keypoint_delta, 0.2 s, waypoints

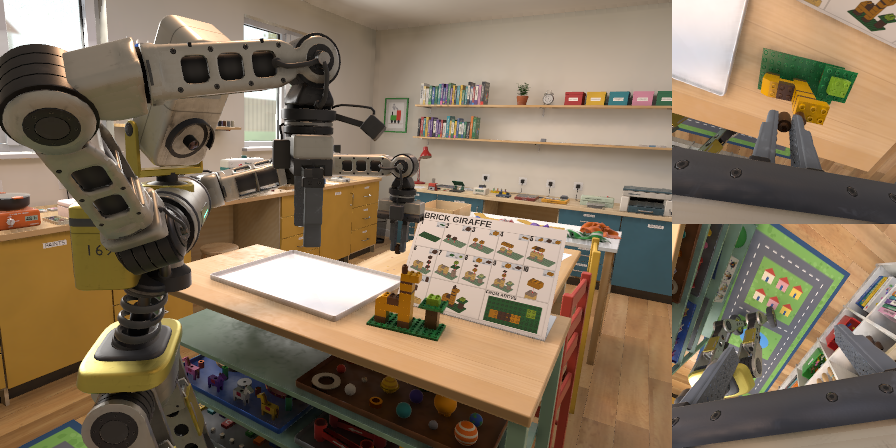R -35 131 587, 0 100 0, 18 0 -98, 110. L 172 297 1127, -1 100 -1, 90 1 -44, 15. Base. Camera 514, 1 21 98, 100 -4 0

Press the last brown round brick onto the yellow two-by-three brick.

R500500500500500500500500500 L519509489489501508515501495 B500500500
